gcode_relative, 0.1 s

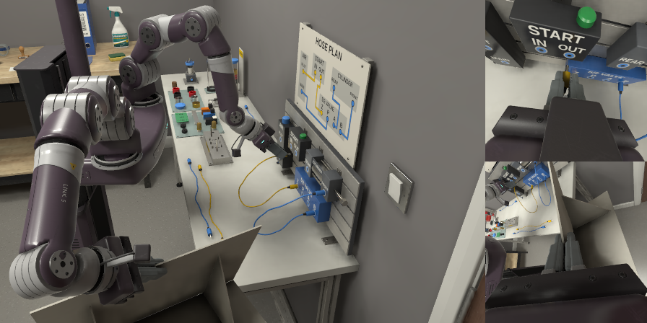R 224 -588 309, 49 61 -62, 36 -79 -49, 7. L 519 50 182, 71 15 -69, 21 -98 1, 13. Base. Camera 367 -1121 847, 2 86 -51, 100 -2 0

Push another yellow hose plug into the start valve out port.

T1 G91 G1 X0.0 Y0.0 Z0.0 A0.0 B0.0 C0.0 S0.4
T2 G91 G1 X2.7 Y0.7 Z0.7 A0.0 B0.0 C0.0 S0.0
